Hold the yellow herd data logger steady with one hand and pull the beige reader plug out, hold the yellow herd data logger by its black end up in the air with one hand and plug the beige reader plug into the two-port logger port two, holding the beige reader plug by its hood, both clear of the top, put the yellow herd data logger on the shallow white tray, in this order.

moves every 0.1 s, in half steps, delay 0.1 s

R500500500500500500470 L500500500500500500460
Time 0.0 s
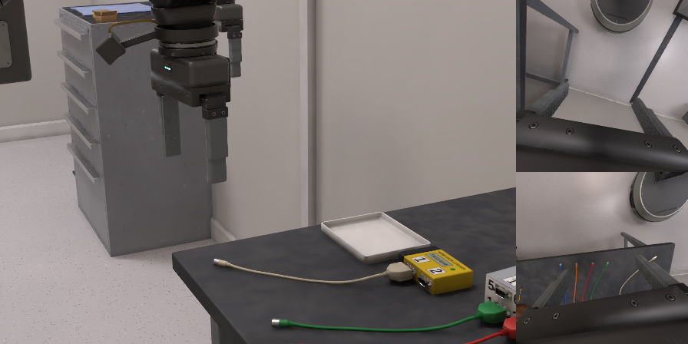C518 R479566468500600500451500587110e426468454 L479571635500600500451500587110e424468656

R504516506504494500500 L498500492498494504460
R512540516508486500500 L495502476496486508460
R525570531512474500500 L491506456492478514460
R543594545518464499500 L492508438485470518462
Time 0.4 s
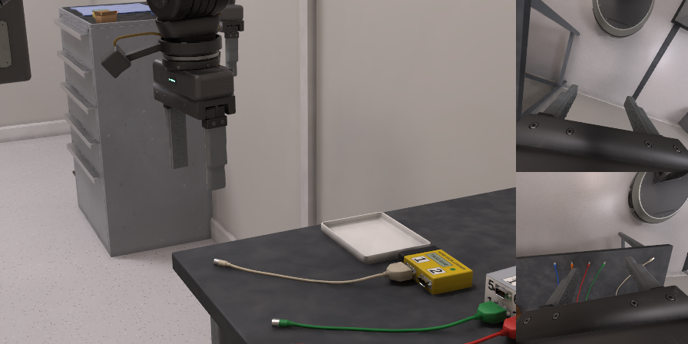C518 R480571471500600504445497584080e427470453 L478571632496600498445500584074e425469655

R556602558520456497500 L492510432481464521500
R564596566516454492500 L492508432481462521500
R570584572512452490500 L492508434479462519500
R578572578508452490500 L492506434477462517500
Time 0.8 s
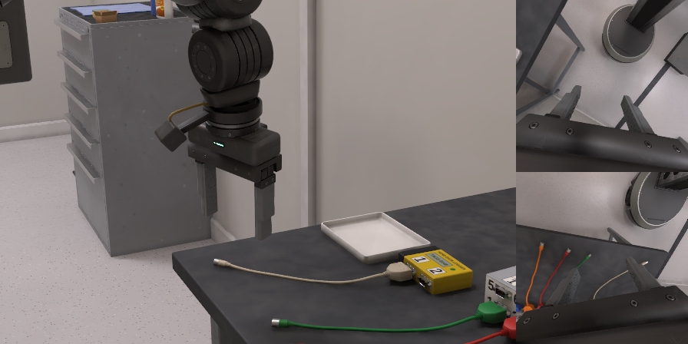C518 R492591482499599516423490562080e441487451 L476573618485597484426500568064e428477655

R586562578502454490500 L494506434476464515500
R592556579496454488500 L496508434476464515500
R596548577490456488500 L500508438476462513500
R598540577484456490500e588636583 L500506438474462511500
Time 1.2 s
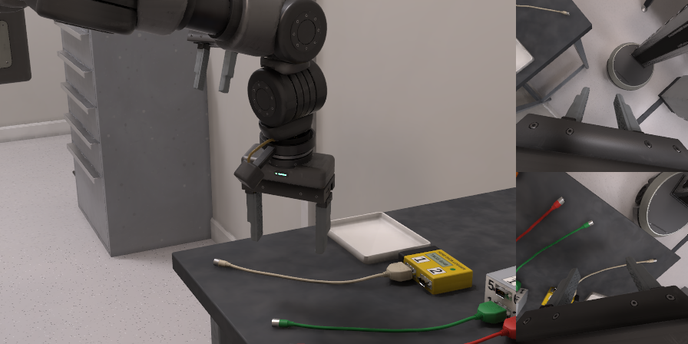C518 R509604498501599517406495534080e457512455 L475574605481591464411500547043e431486659

R590528573482460491500e593580595 L500504446474466509500
R582516562480464493500e583528590 L501504456478470507500
R573512550478468493500e576504586 L503504462480474505500
R577512548476468493500e577496598 L501504458480474503500
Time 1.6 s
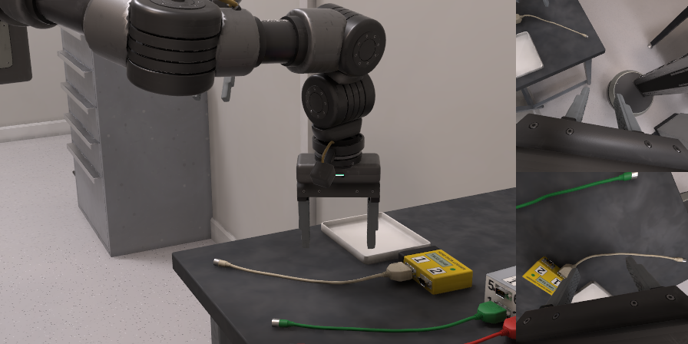C518 R526610511502600507400501507080e474531472 L476576594486583446403500525043e432496667

R592516555470462495500e582490626 L503504450476468503500
R600514557466460495500e586476648 L507504450474466501500
R597510553466460497500e572472654 L509506458476468501500
R579504538470468497500e550478637 L507504470480474499500
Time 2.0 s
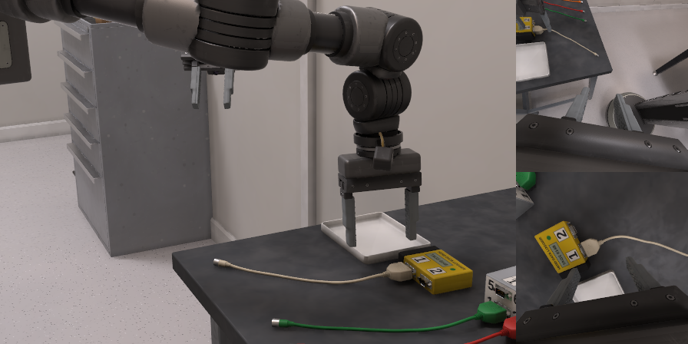C518 R544613522505599488402502480080e490529496 L477577585498573432400500504043e432507674

R559502526478476497500e529490611 L501502476484480500500
R538500511486486496500 L501500482490488498500
R518500503492494498500
R506500496496498498500 L500500496
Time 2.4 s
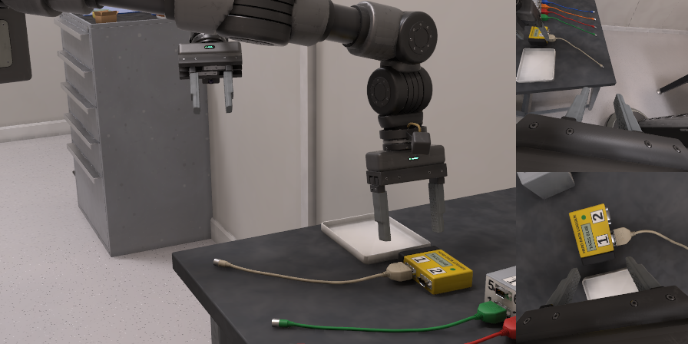C518 R554614528508597476406500465080e498527519 L478577581507566425400500492043e431515678

hold
hold
hold
hold
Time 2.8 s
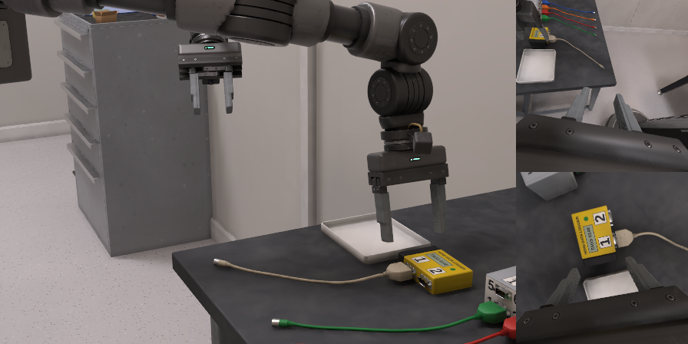C518 R555614528509597476406500465080e498527520 L478577580507566425400500492043e431515678

R500498500
L500498502
R500498500
hold
L498500500
hold
R500502500
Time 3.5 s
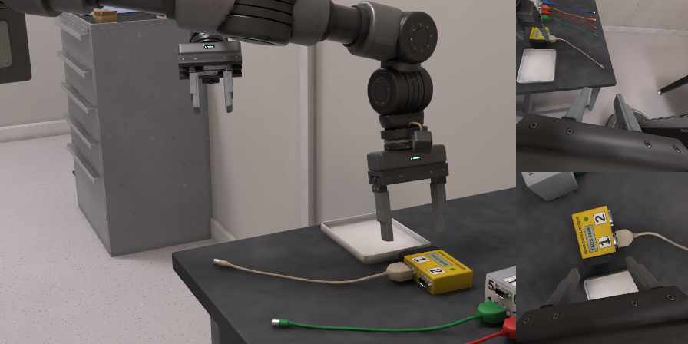C518 R555614528509597475406500465080e498527520 L477577581507566425400500492043e431515678

R504512494
R508526490
R508538488
R506544488
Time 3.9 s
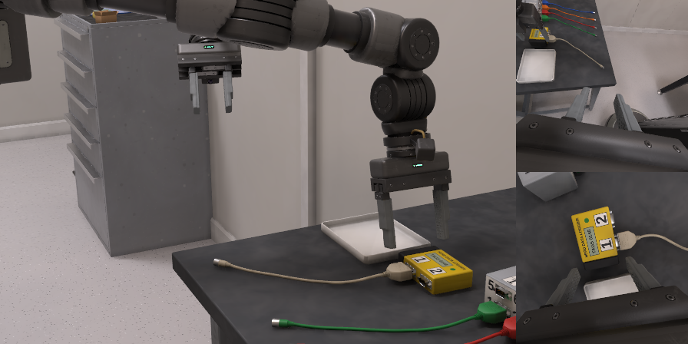C518 R556616526509597476406500465080e498528522 L477577581507566425400500492043e431515678

R504536490
R502524492
R500510498
hold
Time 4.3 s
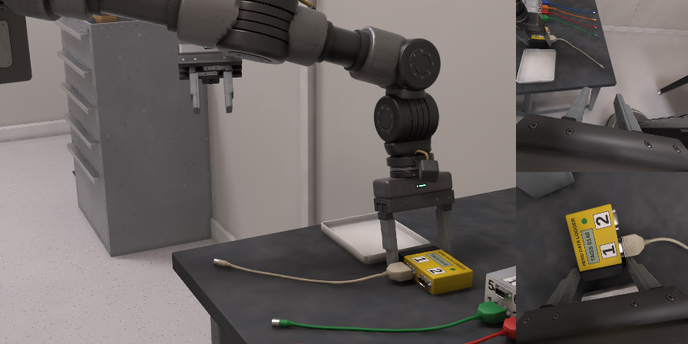C518 R557624524509597475406500465080e497533526 L478577581507566425400500492043e431515678

hold
R500500500500502500460
R500500500500502500460
R500500500500500500460
R500500500500500500460
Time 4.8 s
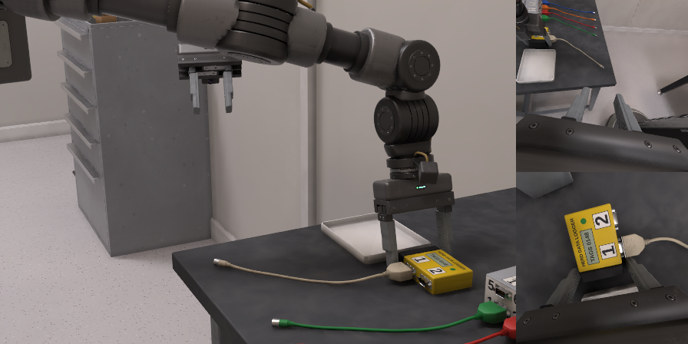C518 R557624524509597475406500466076e497534526 L477577581507566425400500492043e431515678

R498500500500500500460
R498500500500500500490
R498500500500500500490
R500500500500500500490
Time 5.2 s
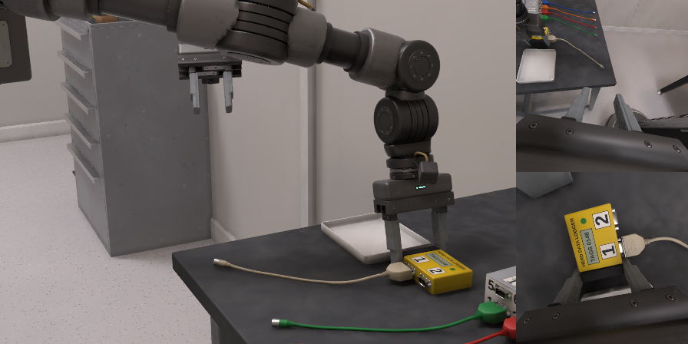C518 R557624524509597475406500465064e497534526 L477577581507566425400500492043e431515678

hold
hold
hold
hold
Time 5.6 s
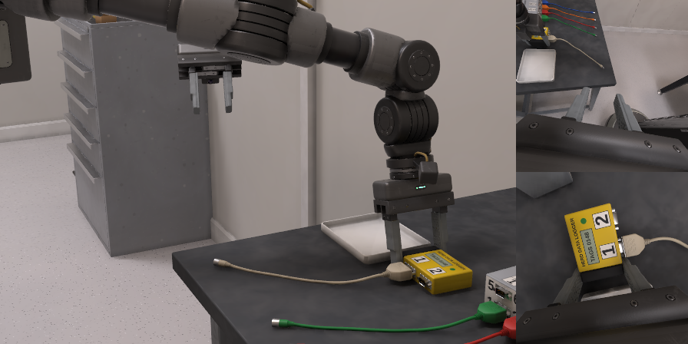C518 R557624524509597475406500466064e497534526 L477577581507566425400500492043e431515678

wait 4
R496476502 L502502490494492500500
R492450502500504500500 L505502480490486500500
R482430505500522500500 L507504472484478500500
R472424511500542500500 L507502466480472495500
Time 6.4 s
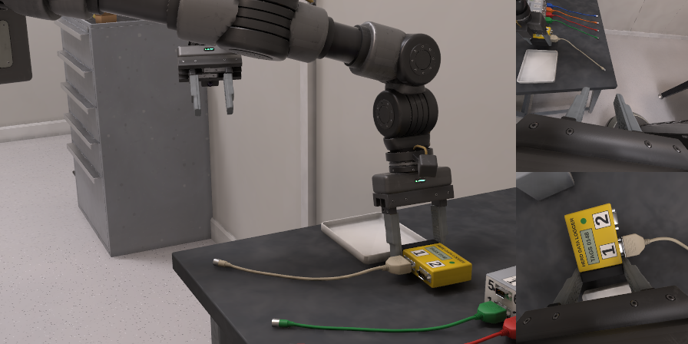C518 R557622525509597476406500466064e497531523 L478577579509564424401500488043e430518679

R460428517500554500500e506448492 L509506466476468493500
R449436521500560500500e508432492 L511504466476468493500
R437444524500562502500e506424490 L513504468476468493500
R427448528500562502500e500426486 L511502468478468489500e490544500
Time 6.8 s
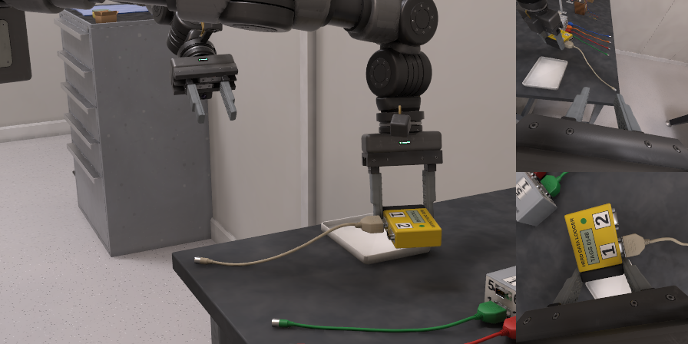C518 R549606528501597475400501499064e498520519 L480578572528551419406500467043e428530681

R413454532500562504500e497434478 L513504470478468487500e480580491
R403460535500562504500e493440476 L513502472480468487500
R393468541500560504500e491450474 L513506476480468487500
R391474547500558502500e489458470 L513504476482470487500
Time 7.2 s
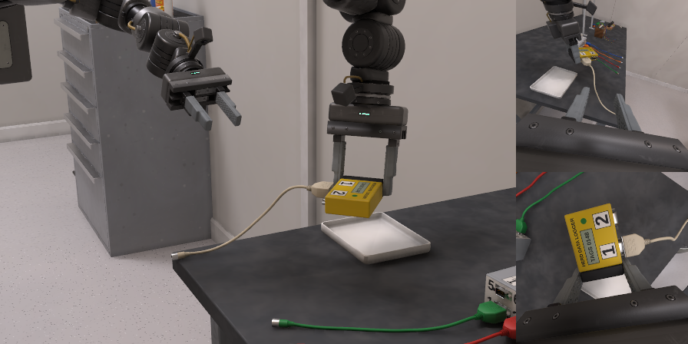C518 R533597534490597477409500541064e498507515 L483579566549537421415500447043e424545679

R397482543500550502500e491464480 L513512468486478492500
R409488535500542502500e492470488 L515516460
R429494528500530504500e494480490 L515516464
R449498523500522504500 L513512474
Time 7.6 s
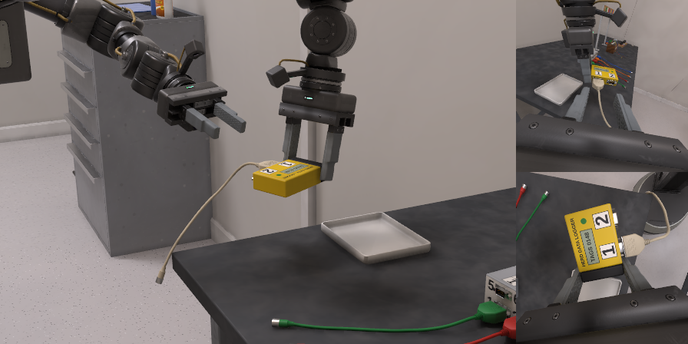C518 R513593542483597482428500570064e496499510 L486581560562526426424499435043e422556671

R474500513 L506506488
hold
hold
hold
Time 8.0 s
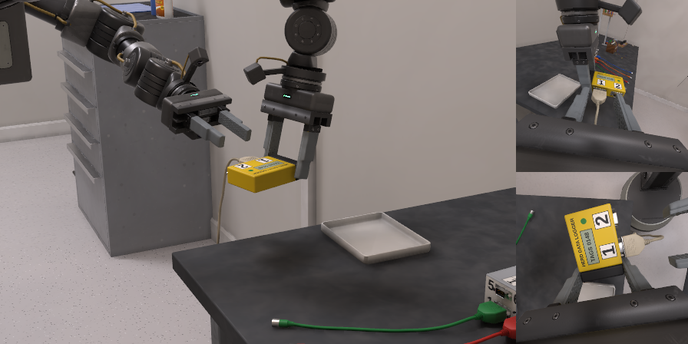C518 R507593545480597483435500576064e495499509 L488583556562526426424499435043e422558667

L500500500
hold
hold
hold
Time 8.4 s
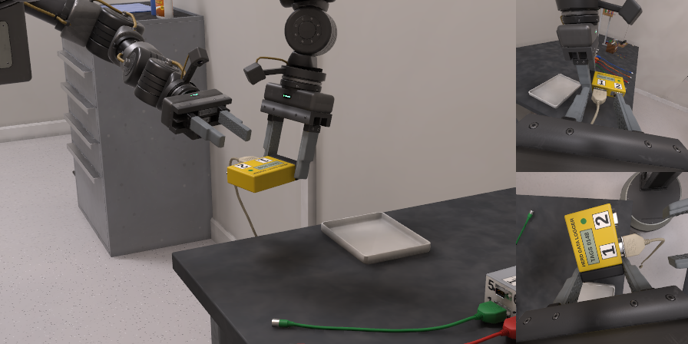C518 R507593545480597484435499576064e495499509 L488583556563526427424499435043e422558667

hold
hold
hold
hold
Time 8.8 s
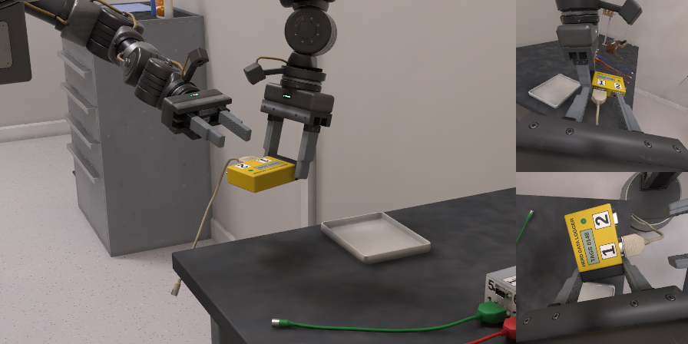C518 R507593545480596483435499576064e495499509 L488583556562526426424499435043e422558667

hold
hold
hold
hold
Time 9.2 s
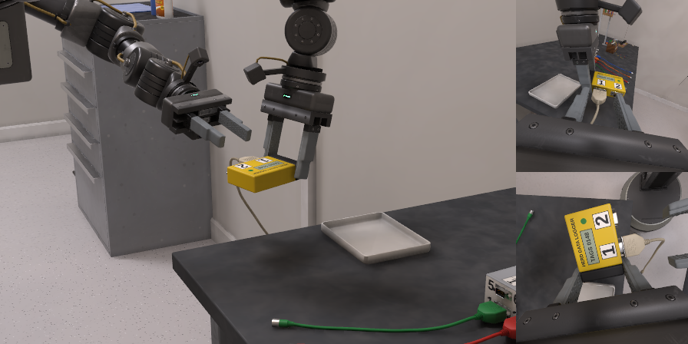C518 R507593545480597484435499576064e495499509 L488583556562526426424499435043e422558667

hold
hold
hold
hold
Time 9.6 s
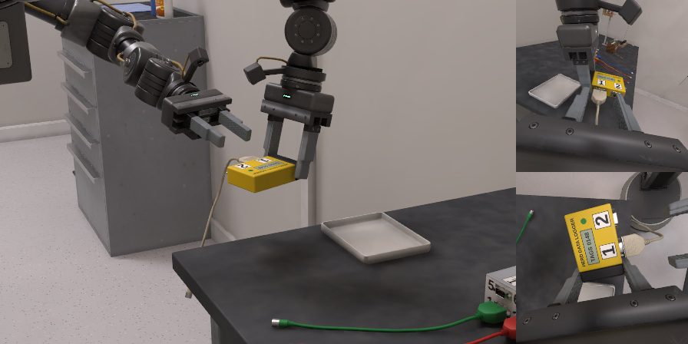C518 R507593545480597484435499576064e495499509 L488583556562526426424499435043e422558667

hold
hold
hold
hold
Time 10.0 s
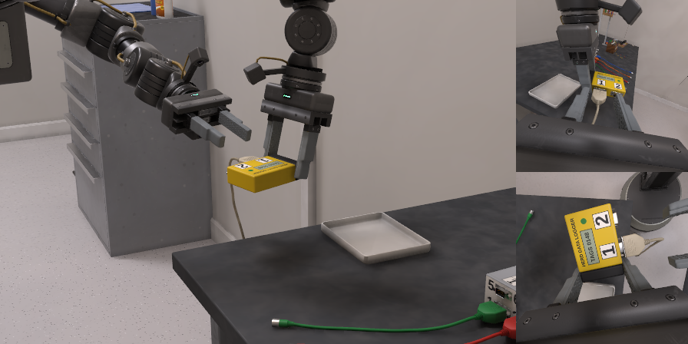C518 R507593545480597484435499576064e495499509 L488583556562526426424499435043e422558667

hold
hold
hold
hold
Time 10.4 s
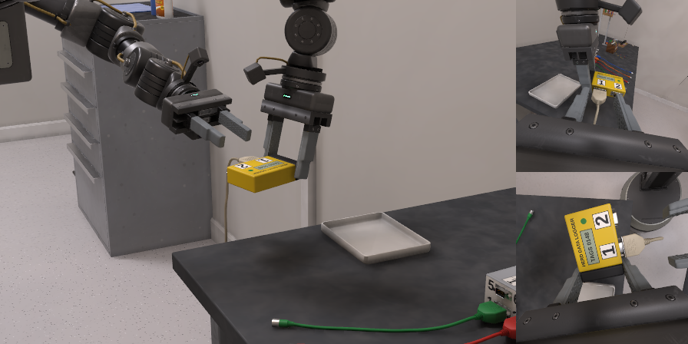C518 R507593545480597484435499576064e495499509 L488583556562526426424499435043e422558667

hold
hold
hold
hold
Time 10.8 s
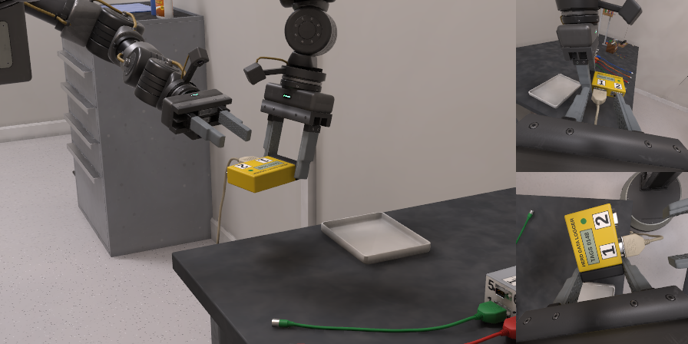C518 R507593545480596484435499576064e495499509 L488583556562526426424499435043e422558667

hold
hold
hold
hold
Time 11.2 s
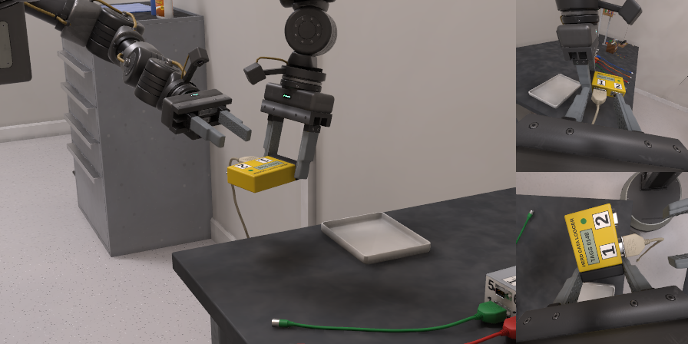C518 R507593545480597484435499576064e495499509 L488583556562526426424499435043e422558667

hold
hold
hold
hold
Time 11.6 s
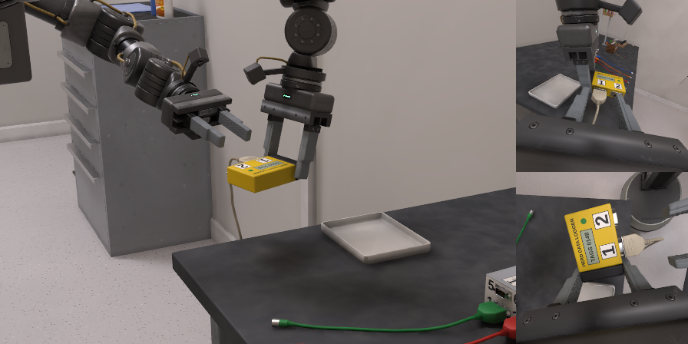C518 R507593545480597484435499576064e495499509 L488583556562526426424499435043e422558667

hold
hold
hold
hold
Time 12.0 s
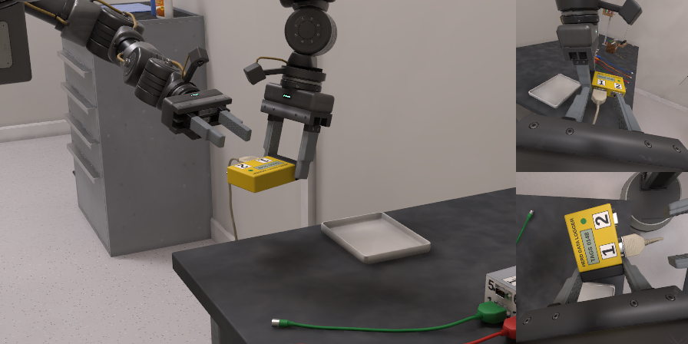C518 R507593545480597484435499576064e495499509 L488583556562526426424499435043e422558667

hold
hold
hold
hold
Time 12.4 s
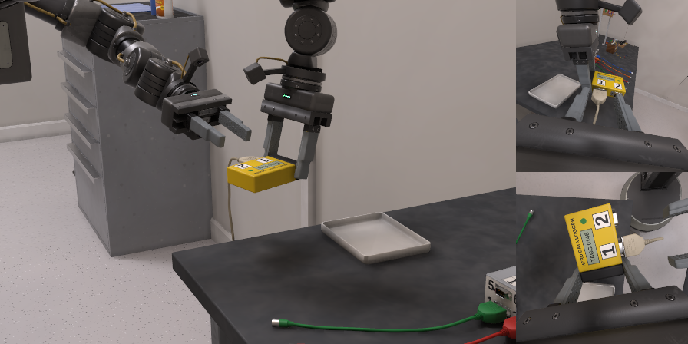C518 R507593545480597484435499576064e495499509 L488583556562526426424499435043e422558667

hold
hold
hold
hold
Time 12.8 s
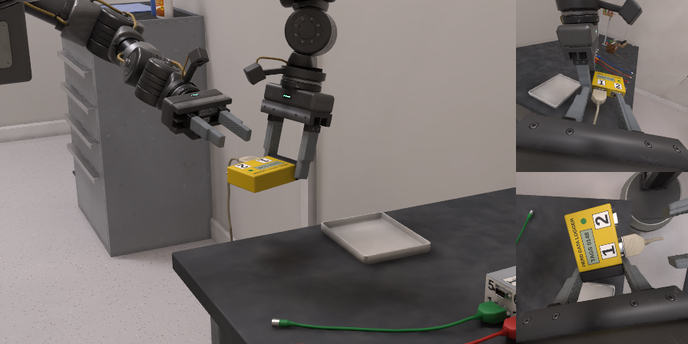C518 R507593545480597484435499576064e495499509 L488583556562526426424499435043e422558667

hold
hold
hold
hold
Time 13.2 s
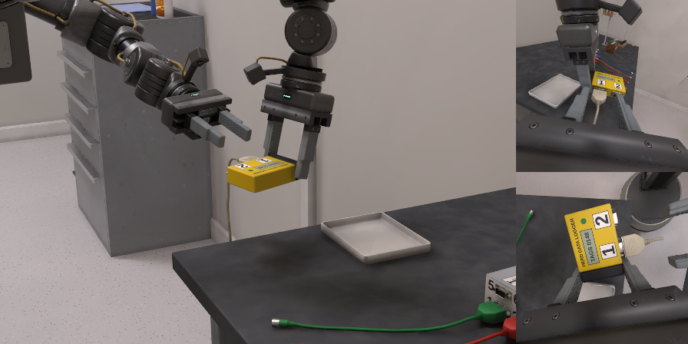C518 R507593545480597484435499576064e495499509 L488583556562526426424499435043e422558667

hold
hold
hold
hold
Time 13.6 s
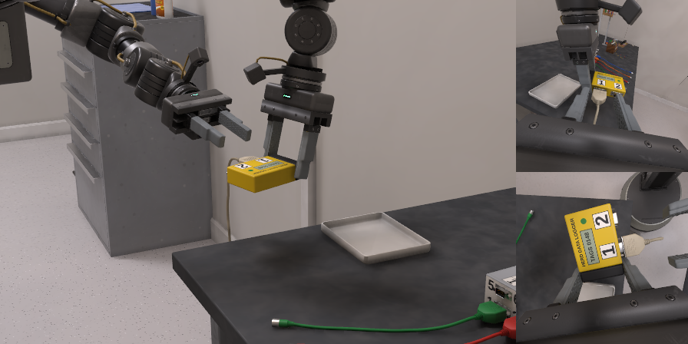C518 R507593545480597484435499576064e495499509 L488583556562526426424499435043e422558667

hold
L508514490500500498500
L517528480
L523538473
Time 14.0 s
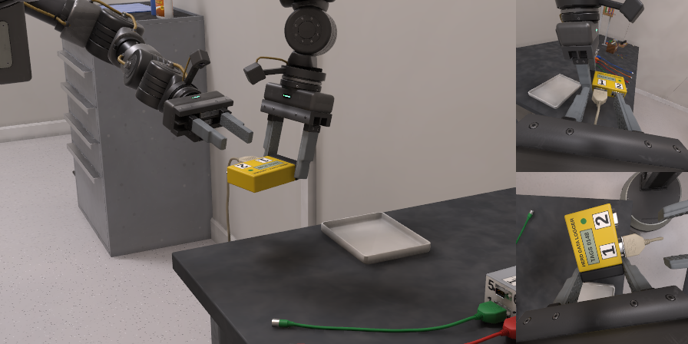C518 R507593545480597483435499576064e495499509 L489585555563526426424500435043e422558666

L523536473500498498500
R498498500 L519530479
L512520486
L506508494500500500500
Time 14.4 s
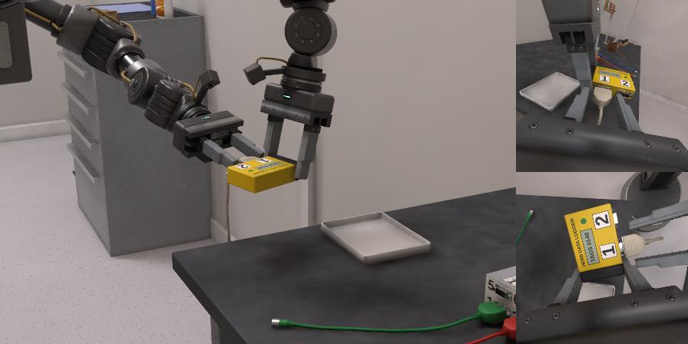C518 R507594545480596484435499576064e495499509 L493591550563525427424500435043e422561658

hold
L498500500
L498498500500500500460
L498498500500500500460
L500500500500500500460
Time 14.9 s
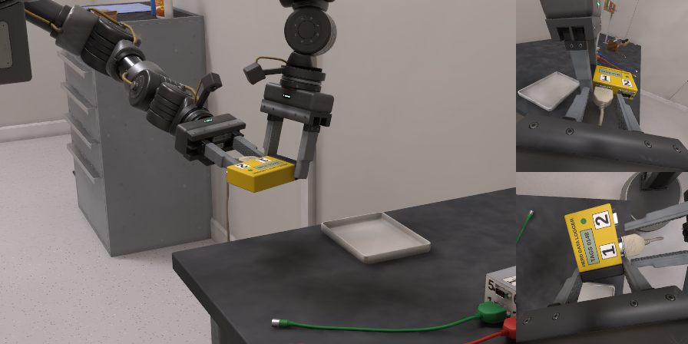C518 R507593545480597484435499576064e495499509 L494592550563525427424500435043e422562656

L500500500500500500469
hold
hold
hold
hold
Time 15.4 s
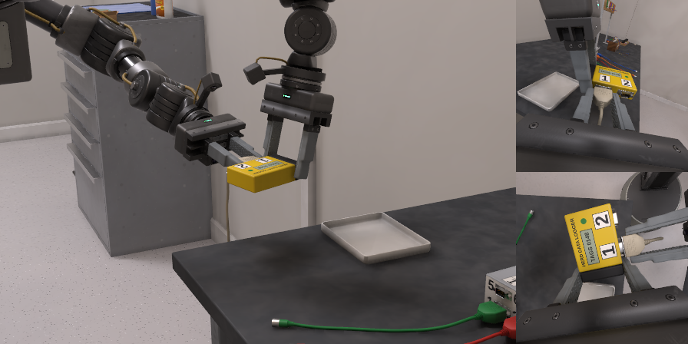C518 R507593545480597484435499576064e495499509 L494592549563525427424500435030e422562656

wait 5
R500498498 L498500502
R502498496 L496500504
R504498494498498500500 L494500508
R506498494 L490502512
R504498494 L483502520
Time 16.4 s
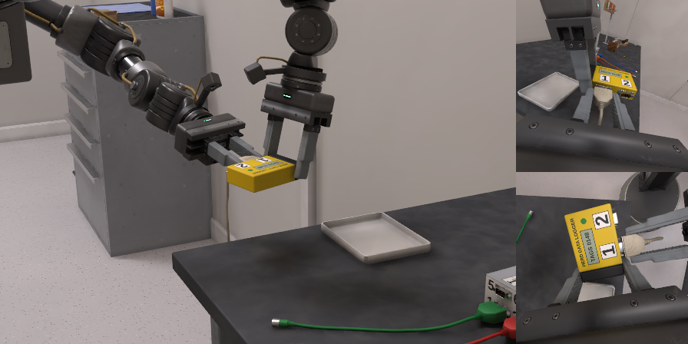C518 R507593545479596484435499576064e495499509 L494592550563525427424500435030e422562656

R502498496498498498500 L479502525
R498498504500500500500 L481500521
R496498506 L486498514
L492500508
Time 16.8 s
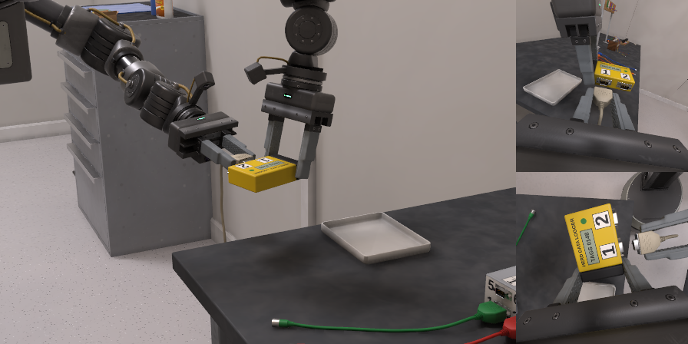C518 R507593545480596483435500576064e495499509 L490592554563526427424500435030e421562661

hold
L500500500
R498498502
R498498502
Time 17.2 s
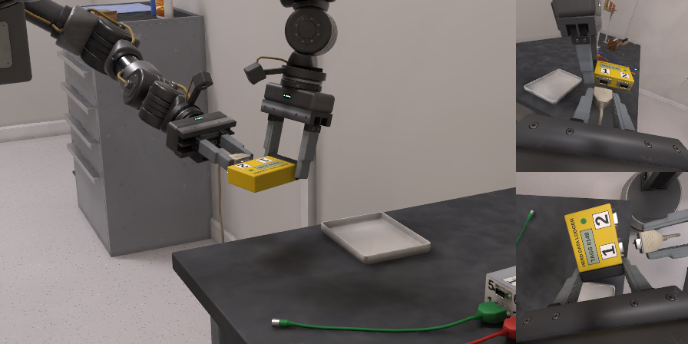C518 R507593545480596483435499576064e495499509 L490592554563526427424500435030e420563663

hold
hold
R506500508 L498500496
R517500523 L496500488
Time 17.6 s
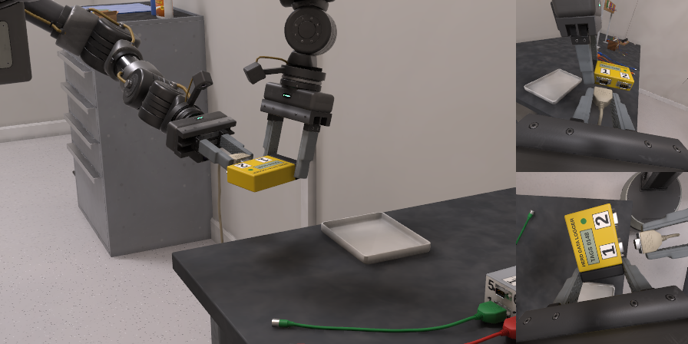C518 R507593545480596483435499576064e495499509 L490592554563526427424500435030e420563663

R525498533 L496500484
R523498533 L496500486
R513498520 L496500490500500498500
R506498508502500498500
